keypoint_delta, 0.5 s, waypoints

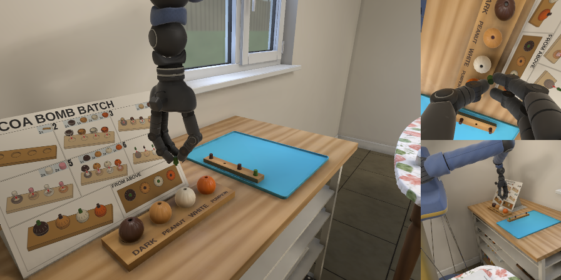R -86 268 586, 0 100 0, -92 0 39, 2, tips 0 -14 176, 15 12 178, -15 9 178. Base. Camera 415, -1 37 93, 100 1 0

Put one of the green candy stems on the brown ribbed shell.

R426509384495500504502500499t500502499i500497499m500500500 B500500500
